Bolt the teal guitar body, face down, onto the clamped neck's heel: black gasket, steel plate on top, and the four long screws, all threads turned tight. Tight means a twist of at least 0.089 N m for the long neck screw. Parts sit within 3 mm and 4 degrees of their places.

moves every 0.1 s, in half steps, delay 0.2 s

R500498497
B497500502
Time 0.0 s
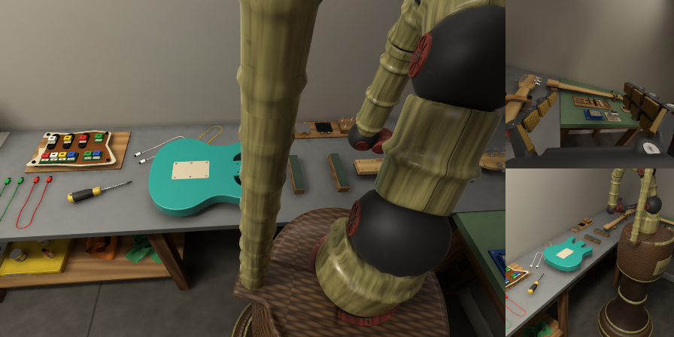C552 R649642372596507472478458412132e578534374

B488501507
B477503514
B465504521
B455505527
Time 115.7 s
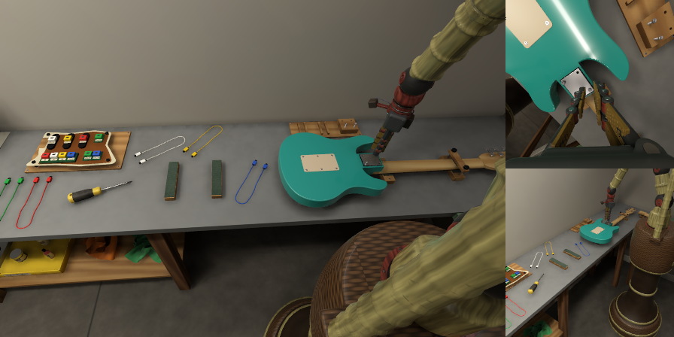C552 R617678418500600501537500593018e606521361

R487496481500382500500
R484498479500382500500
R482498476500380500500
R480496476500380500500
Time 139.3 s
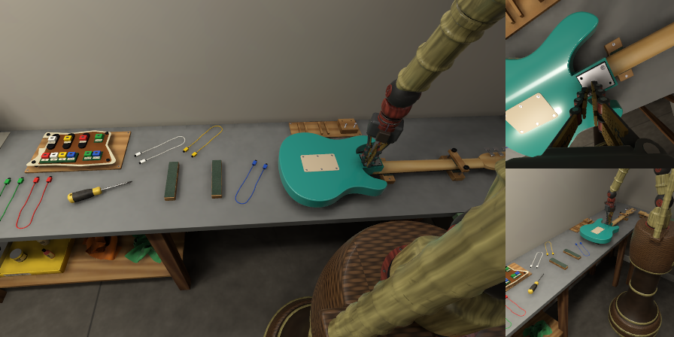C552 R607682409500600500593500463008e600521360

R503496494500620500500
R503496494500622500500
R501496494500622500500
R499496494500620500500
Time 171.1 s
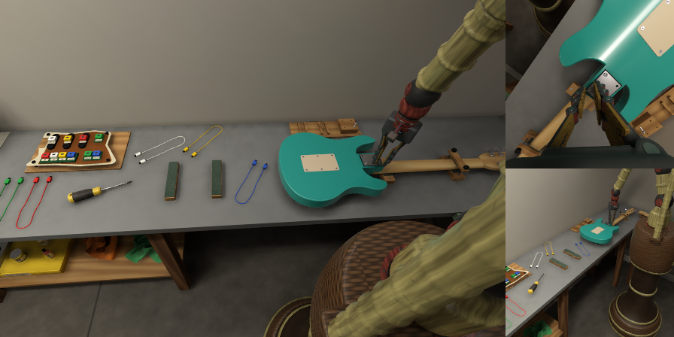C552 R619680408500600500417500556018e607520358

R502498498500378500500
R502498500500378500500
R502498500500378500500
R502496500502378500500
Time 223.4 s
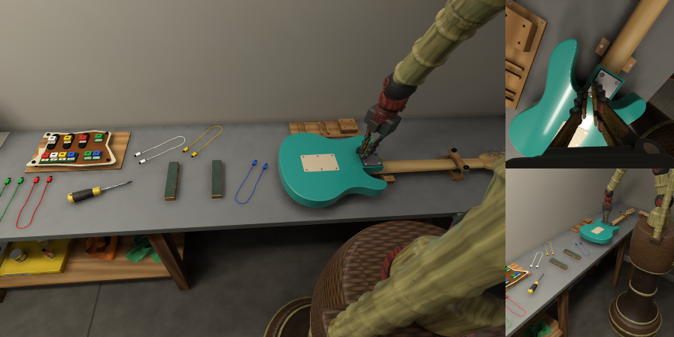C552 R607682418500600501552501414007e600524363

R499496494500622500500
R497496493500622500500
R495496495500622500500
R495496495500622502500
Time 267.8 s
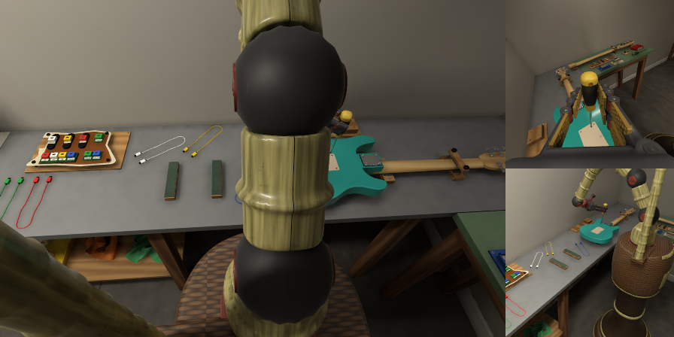C552 R563632398589536473464520409032e509520362

R369516439543510500500
R369524439543510500500
R371528442543510500500
R372536444542510502500
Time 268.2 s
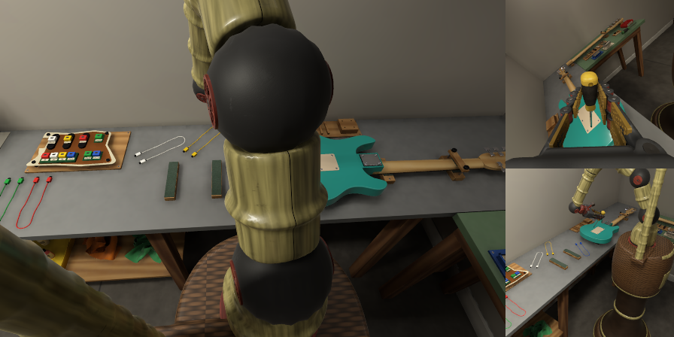C552 R535635385588543481460548422032e492514352

R372540448544512505500
R373546450546512505500
R372550454547514507500
R372556458547516509500
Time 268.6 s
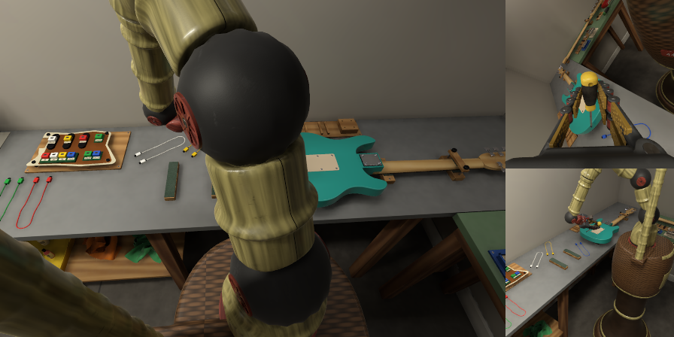C552 R510642375587547489456567440032e474515343

R370558466546518513500
R371560472546522515500
R370560478547524520500
R368558486547526522500
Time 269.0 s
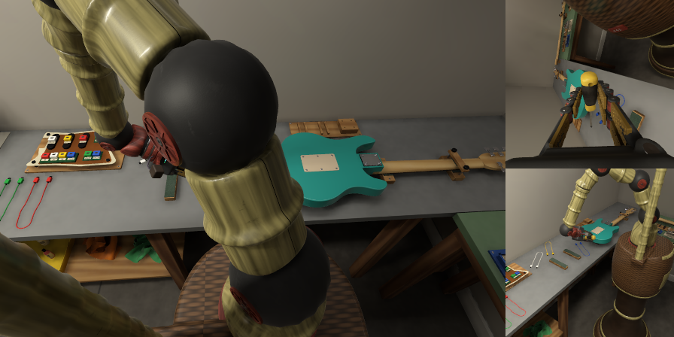C552 R479655366584555499447581474032e457522336

R365556491544530525500
R361554501544534527500
R360548509541536529500
R360544515540538533500
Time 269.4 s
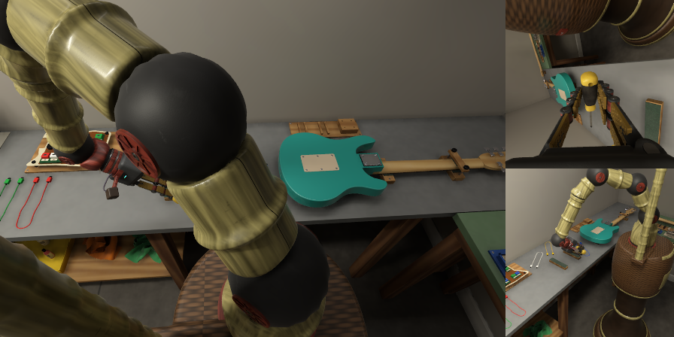C552 R450667363575566503434574512032e444531330

R359538523538540534500
R359530531536544534500
R358522537536546536500
R361516544533548537500
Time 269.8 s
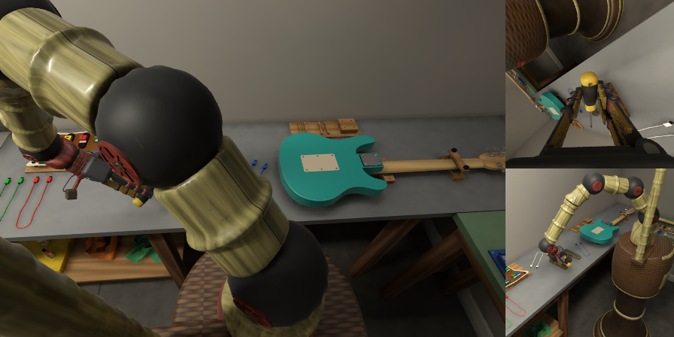C552 R420676367561579504430551550032e436539329

R362512550531550537500
R366512551527548536500
R369516545524544533500
R384528532519532528500
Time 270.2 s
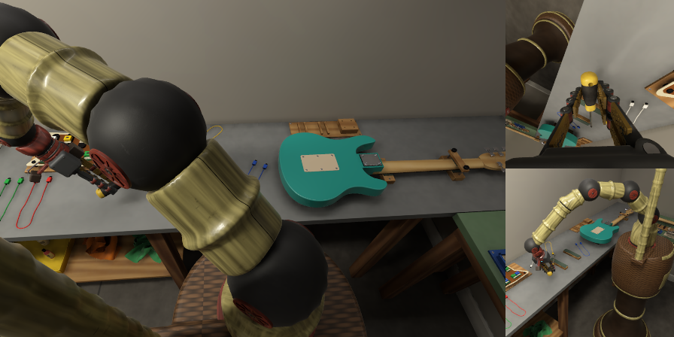C552 R391680376542591505445521581032e430547331

R403540517514518521500
R430548504509508514500
R453548499504502509500
R472538496503498507500
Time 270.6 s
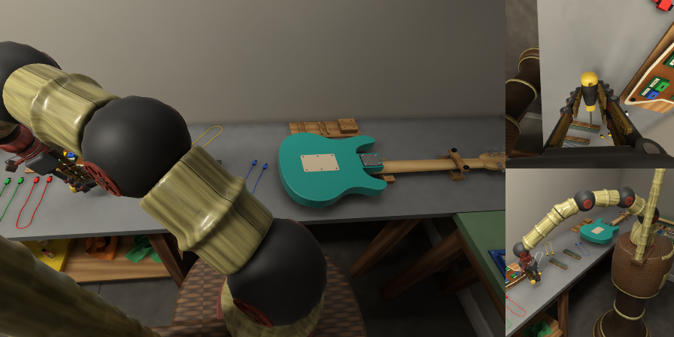C552 R367687382528596509460503592032e424559332

R484526499
R492518500
R500516498
R502510498
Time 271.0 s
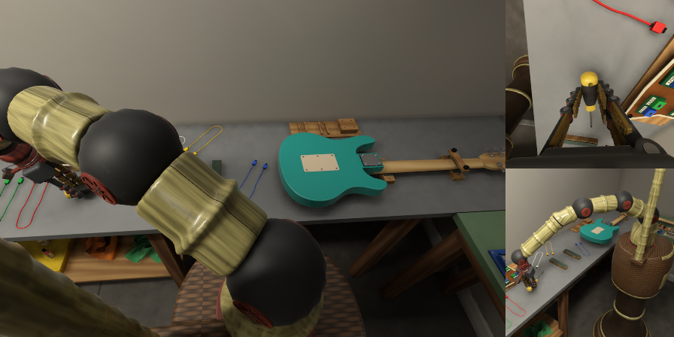C552 R361695381524596511459500591032e421568332

R502506498
hold
hold
hold
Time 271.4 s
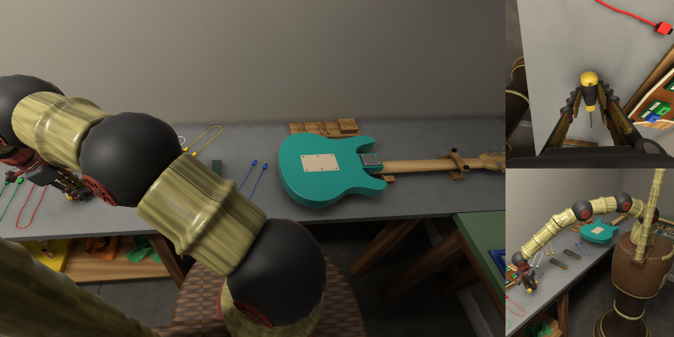C552 R361698381524596511459500591032e420571332

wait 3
R504496499
R508494500
hold
hold
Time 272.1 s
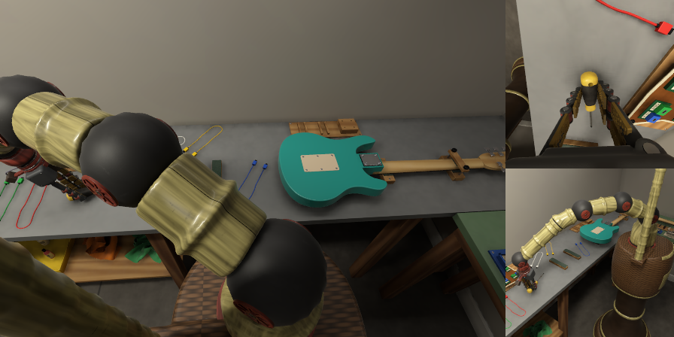C552 R361699381524596511459500591032e420571332

R503496496
hold
R501498496
R502500492500498500500
R502504490
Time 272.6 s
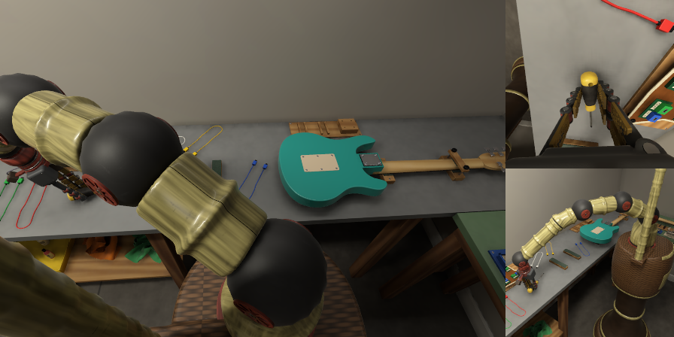C552 R362699382524596511459500591032e421571332

R502504492
R503502496500500500518
hold
hold
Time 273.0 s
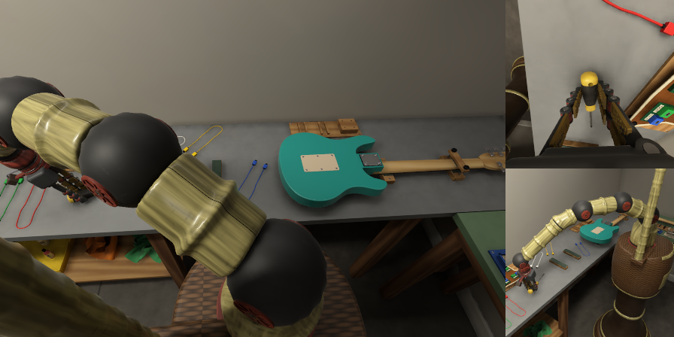C552 R361700380524596511459500591032e420572331

hold
hold
hold
hold
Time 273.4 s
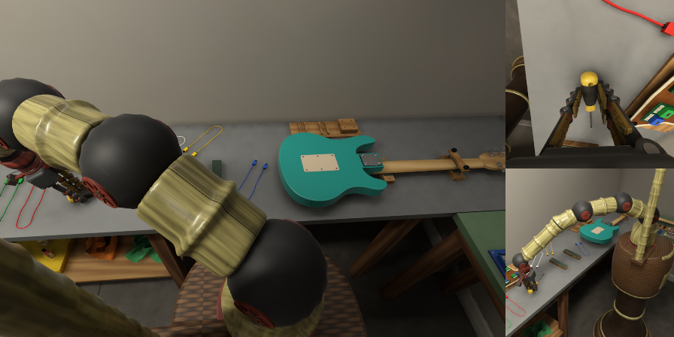C552 R361700380525596511459500591033e420572331

hold
R502490498
R502474498
R503454496
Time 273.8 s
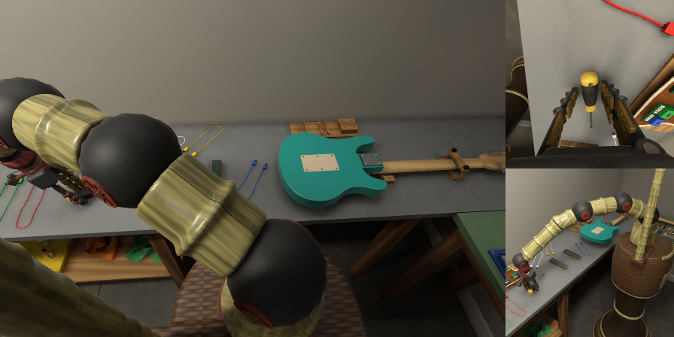C552 R361700380524596511459500591050e420572331

R505436495
R515428489500500500504
R529424479
R543422470500500500509
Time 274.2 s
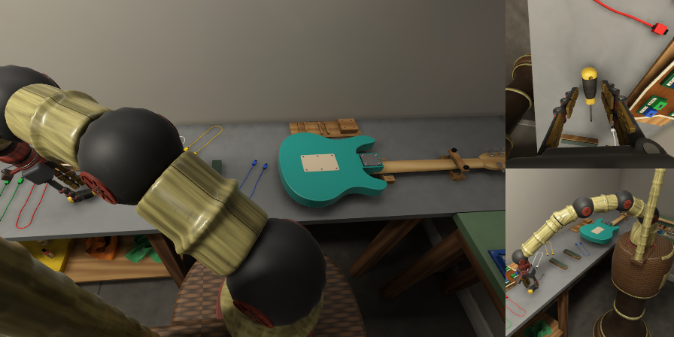C552 R361693380524597511458500591050e421565331

R552416463
R557418458500502498513
R555426460
R545438466498500498503
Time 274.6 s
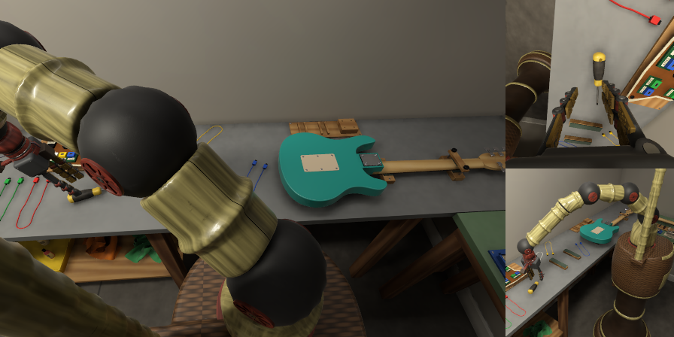C552 R369677375523597511458499591055e428546327

R531454478
R519470485
R512486492
hold
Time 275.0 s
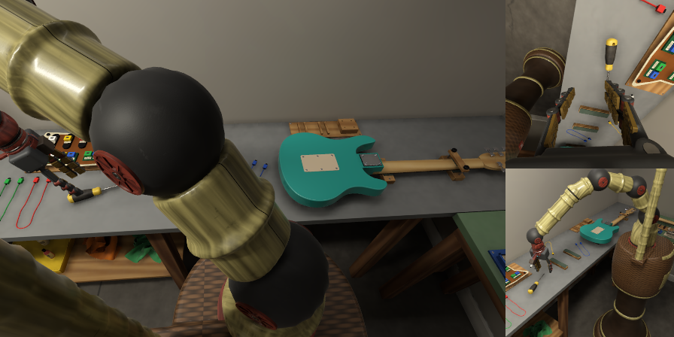C552 R378665368523597511459499591065e435532322

hold
hold
hold
hold
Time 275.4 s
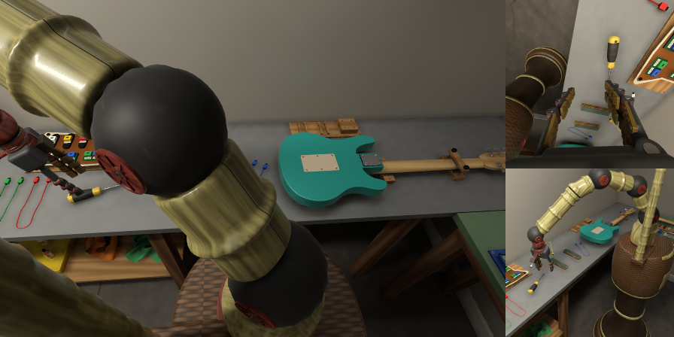C552 R380663367524596511459500591065e436530321

hold
hold
hold
hold
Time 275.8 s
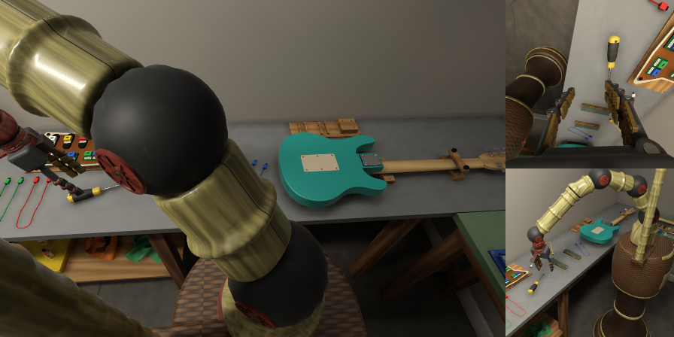C552 R380663367524596511459500591065e436530321

hold
hold
hold
hold
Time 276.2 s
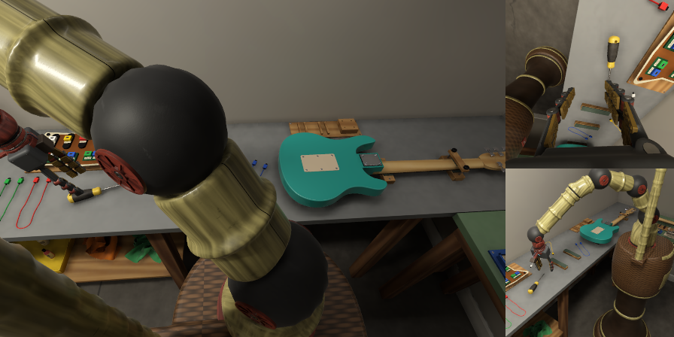C552 R380663367524596511459500591065e436530321

done
